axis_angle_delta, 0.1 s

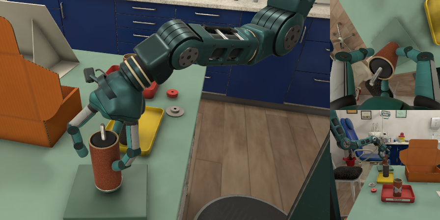R 273 484 966, 13 31 -94, -54 -77 -33, 59, tips 0 -37 149, 33 19 149, -33 19 149. Base. Camera -33 720 1320, 48 -67 -56, -80 -60 4

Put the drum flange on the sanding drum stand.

position: 0.0 0.0 0.0; gripper: 7.3; thumb: 0.0 -0.7 0.4; index: 0.7 0.3 0.4; middle: -0.7 0.3 0.4
base: 0.0 0.0 0.0
